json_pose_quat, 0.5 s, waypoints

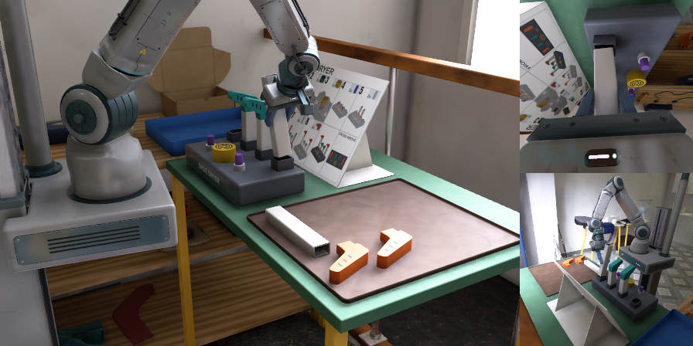R 478 167 193, -3 62 -78, -98 -17 -10, 39. Base. Camera 37 -1063 560, 28 89 -36, 95 -31 -2
{"arm": {"position": [0.478, 0.167, 0.193], "rotation": [0.247, -0.732, 0.596, 0.218], "gripper": 0.039}, "base": [0.000, 0.000, 0.000]}

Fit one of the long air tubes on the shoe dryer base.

{"arm": {"position": [0.478, 0.167, 0.186], "rotation": [0.248, -0.728, 0.599, 0.222], "gripper": 0.028}}
